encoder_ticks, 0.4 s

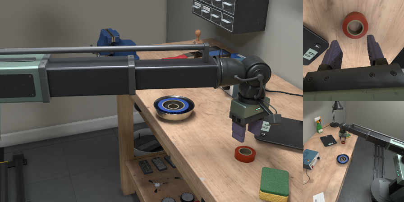R joints 15 186 186 0 -90 61, 794 -202 73, 0 0 -100, -97 -24 0, 51. Torso joints 666. Camera 253 -936 610, 30 84 -45, 94 -34 0
2221,186,186,2048,1023,2741,51,666

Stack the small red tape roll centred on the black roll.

2225,186,186,2048,1023,2736,79,666
